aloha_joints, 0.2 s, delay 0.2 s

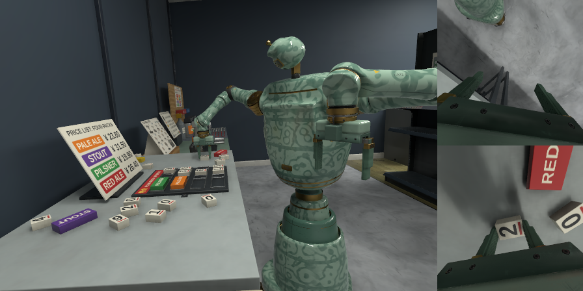R joints 53 112 -74 121 108 -68 -19, 268 -521 871, 0 -1 -100, -76 65 0, 50. L joints 116 80 -99 119 135 -116 77, 401 387 1003, 0 -1 -100, 0 100 -1, 110. Torso joints 285. Base. Camera 968 714 1188, -54 -83 -18, -83 55 -7
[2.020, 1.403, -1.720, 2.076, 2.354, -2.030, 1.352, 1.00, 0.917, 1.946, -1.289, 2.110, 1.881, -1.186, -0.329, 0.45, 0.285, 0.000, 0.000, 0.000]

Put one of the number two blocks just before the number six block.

[2.020, 1.405, -1.720, 2.077, 2.354, -2.030, 1.351, 1.00, 0.921, 1.970, -1.258, 2.123, 1.920, -1.218, -0.330, 0.32, 0.285, 0.000, 0.000, 0.000]
